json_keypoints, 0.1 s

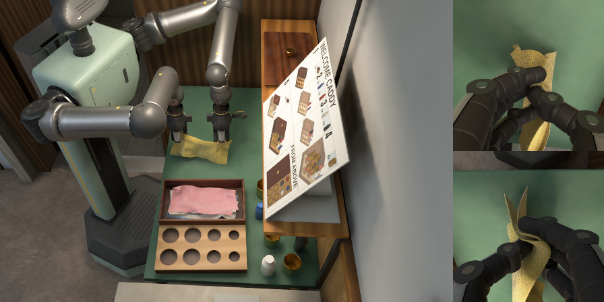R 302 94 912, -2 1 -100, -47 88 2, 0, tips 0 -5 141, 23 0 143, 0 12 147, -23 1 143. L 448 169 913, -1 0 -100, 48 -88 -1, 0, tips 0 8 142, 23 7 142, 0 -7 149, -23 7 143. Base. Camera 908 -696 2065, -28 55 -78, 89 45 0
{"right": {"points": [303.5, 92.1, 1032.4, 306.2, 84.7, 912.3, 296.8, 102.4, 912.6], "thumb": [0.0, -4.5, 141.4], "index": [23.0, -0.4, 142.8], "middle": [0.0, 11.8, 147.3], "ring": [-23.0, 1.2, 143.4]}, "left": {"points": [449.1, 169.0, 1032.8, 453.1, 160.6, 912.7, 443.4, 178.1, 912.8], "thumb": [0.0, 7.8, 141.8], "index": [23.0, 7.0, 141.6], "middle": [0.0, -6.6, 148.9], "ring": [-23.0, 6.6, 142.9]}, "base": [0.0, 0.0, 0.000]}

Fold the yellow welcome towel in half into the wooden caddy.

{"right": {"points": [305.0, 90.0, 1043.8, 307.7, 82.4, 923.7, 298.3, 100.1, 924.0], "thumb": [0.0, 4.6, 136.6], "index": [23.0, -0.3, 142.2], "middle": [0.0, -0.9, 142.5], "ring": [-23.0, 0.0, 142.9]}, "left": {"points": [451.0, 166.0, 1043.7, 454.7, 157.6, 923.6, 445.1, 175.1, 923.8], "thumb": [0.0, -4.3, 135.6], "index": [23.0, 6.9, 141.6], "middle": [0.0, 11.1, 140.8], "ring": [-23.0, 9.8, 141.2]}, "base": [0.0, 0.1, 0.000]}
